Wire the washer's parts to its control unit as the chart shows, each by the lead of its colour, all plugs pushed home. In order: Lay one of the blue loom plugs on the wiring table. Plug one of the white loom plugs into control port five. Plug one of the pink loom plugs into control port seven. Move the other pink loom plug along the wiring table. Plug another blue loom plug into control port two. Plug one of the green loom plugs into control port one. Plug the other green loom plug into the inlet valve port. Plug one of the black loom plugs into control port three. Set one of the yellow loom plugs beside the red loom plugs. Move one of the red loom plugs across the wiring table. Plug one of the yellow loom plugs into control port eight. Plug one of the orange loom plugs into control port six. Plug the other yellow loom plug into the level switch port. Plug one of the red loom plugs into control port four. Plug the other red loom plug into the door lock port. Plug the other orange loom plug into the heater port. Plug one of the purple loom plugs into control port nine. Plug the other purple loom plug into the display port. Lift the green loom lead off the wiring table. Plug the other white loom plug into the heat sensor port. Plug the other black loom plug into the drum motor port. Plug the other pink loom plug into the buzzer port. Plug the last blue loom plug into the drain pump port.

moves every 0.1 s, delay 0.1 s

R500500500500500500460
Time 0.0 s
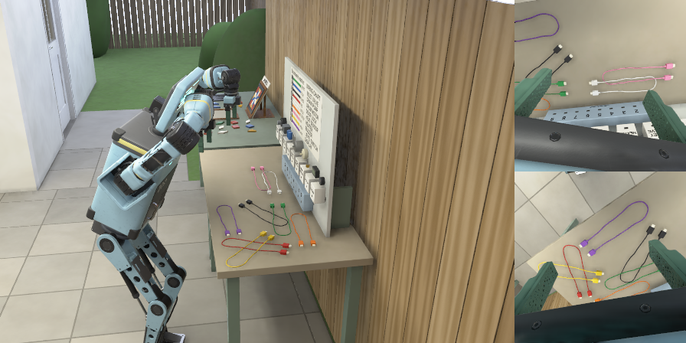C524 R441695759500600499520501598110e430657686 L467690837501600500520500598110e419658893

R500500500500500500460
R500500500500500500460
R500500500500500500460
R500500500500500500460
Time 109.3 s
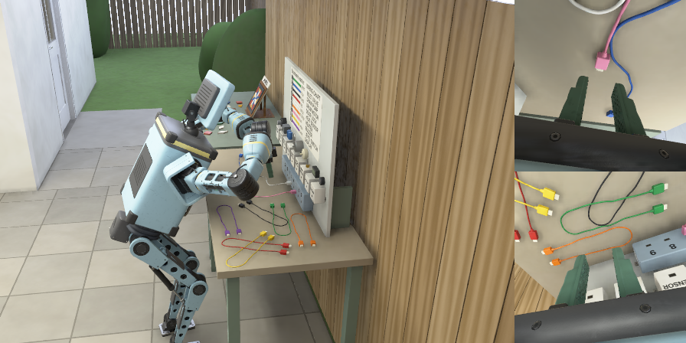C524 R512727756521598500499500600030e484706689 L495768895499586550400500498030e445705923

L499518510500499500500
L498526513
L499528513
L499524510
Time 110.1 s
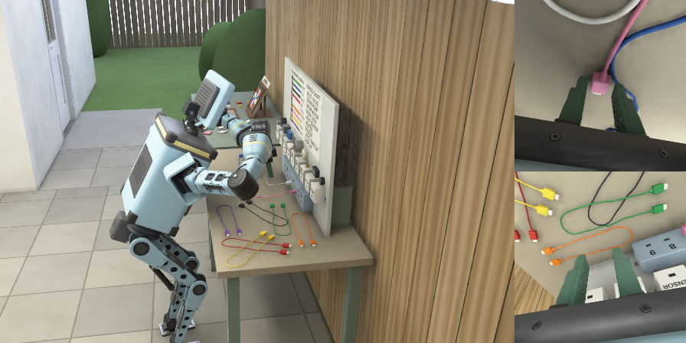C524 R512727756521598500499500600030e484706689 L495784901499587550400500497030e444712926

hold
hold
L500500500500500500470
hold
hold
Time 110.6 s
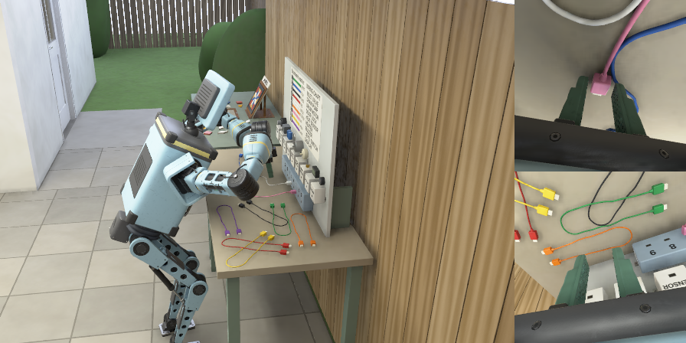C524 R512727756521598500499500600030e484706689 L495783901499587550400500497020e444712926

hold
hold
hold
L497492499500499500500
L492484497500497500500
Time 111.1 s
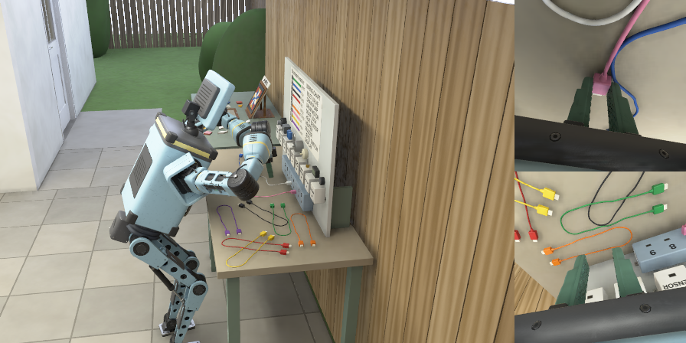C524 R512727756521598500499500600030e484706689 L494782901498586550400500497019e444711927

L481482491500494500500
L469485486500490500500
L460490483500487500500e494486501
L456495482500486500500e495483499
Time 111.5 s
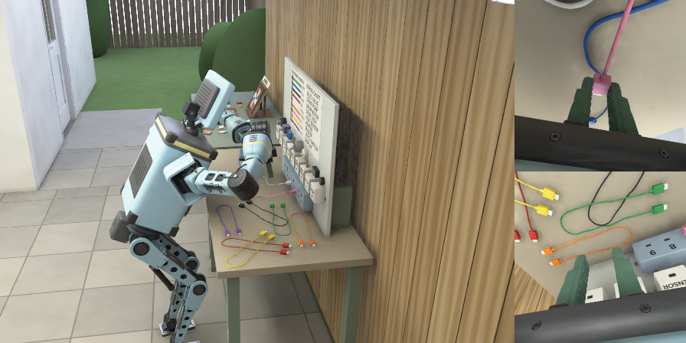C524 R512727756521598500499500600030e484706689 L482776896493587549401501484019e441707928

L454498480500486501500e496491501
L454499480500485501500e498495500
L454500480500485501500
L456502480500485500500
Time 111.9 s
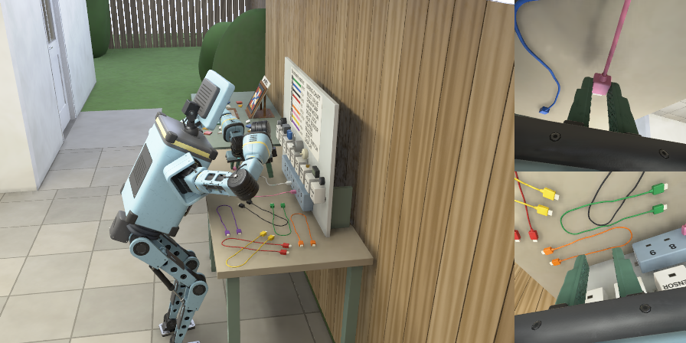C524 R512727756521598500499500600030e484706689 L462775888482587547407501463019e440704928

L463509483500487500500
L474516489500490501500
L486518494
L495516497499498500500
